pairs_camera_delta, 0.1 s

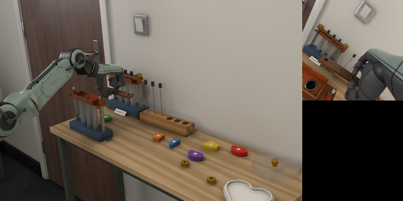R -140 -29 1656, 26 80 53, 65 -56 52, 7, tips 22 37 128, 24 73 131, 8 54 75, -13 52 68. Base. Camera 749, -5 -93 -36

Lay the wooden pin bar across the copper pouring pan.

position x=-46 y=-17 z=+15 rotation rx=-3.5 ry=-0.3 rz=+4.1 grip=-7 thumb thumb_x=+1 thumb_y=+10 thumb_z=-4 index index_x=+2 index_y=-10 index_z=-5 middle middle_x=+0 middle_y=-1 middle_z=+1 ring ring_x=+0 ring_y=-1 ring_z=+0 | base forward=+0 left=+0 turn_left=+0.0
